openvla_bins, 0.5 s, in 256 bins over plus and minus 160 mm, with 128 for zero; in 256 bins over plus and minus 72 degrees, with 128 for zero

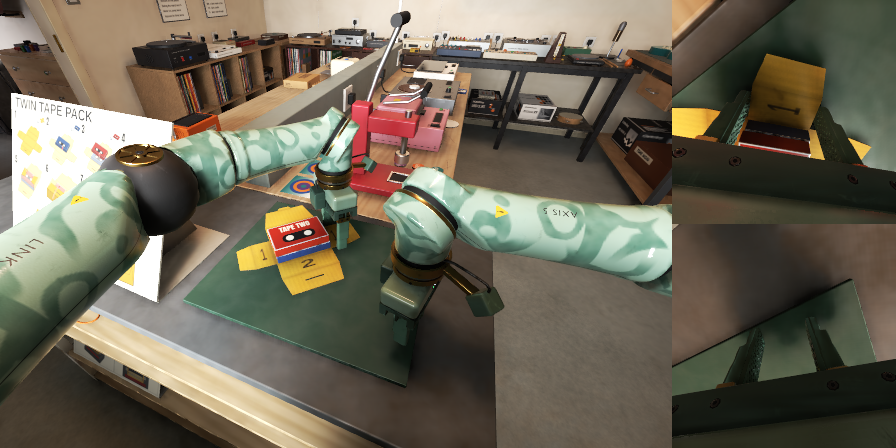R 110 147 438, 7 78 63, -59 54 -60, 45. L -3 16 620, 0 78 62, 38 57 -72, 69. Base. Camera 424, 0 -78 -63

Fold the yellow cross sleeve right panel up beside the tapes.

128 128 128 128 128 128 105 131 127 129 128 106 110 155 128 128 128
